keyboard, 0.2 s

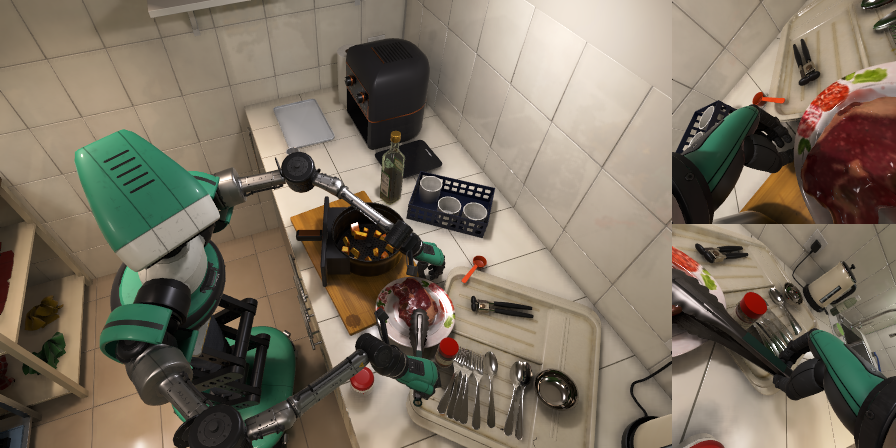R 160 1023 336, 4 99 -10, 100 -5 -4, 10, tips 15 32 124, 22 57 124, 6 58 124, -10 43 56, -22 42 51. L 239 1087 682, -1 100 0, -100 -1 -9, 10, tips 16 -34 125, 21 -59 125, 4 -60 125, -12 -60 122, -28 -62 109. Base. Camera 1123, -3 77 63, 100 4 0

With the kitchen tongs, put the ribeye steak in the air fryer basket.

R> d2 f9 w19 i2 x10
